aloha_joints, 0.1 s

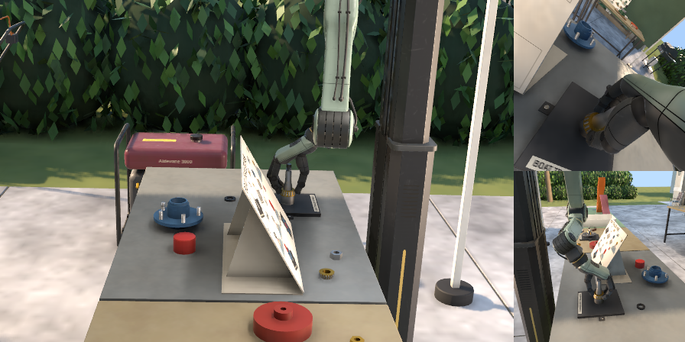R joints 98 -32 120 37 -89 -95, 182 -149 60, 0 -3 -100, 100 -8 0, 37, tips 20 28 149, 28 85 150, 5 83 150, -16 78 145. Torso joints 842. Base. Camera 367 1935 816, -4 -95 -32, -100 3 3
[1.715, -0.562, 2.090, 0.649, -1.552, -1.662, 0.32, 0.020, 0.028, 0.149, 0.028, 0.085, 0.150, 0.005, 0.083, 0.150, -0.016, 0.078, 0.145, 0.842, 0.000, 0.000, 0.000]

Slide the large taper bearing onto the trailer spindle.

[1.713, -0.563, 2.096, 0.648, -1.555, -1.657, 0.33, 0.020, 0.027, 0.149, 0.027, 0.086, 0.150, 0.005, 0.084, 0.150, -0.016, 0.078, 0.145, 0.842, 0.000, 0.000, 0.000]
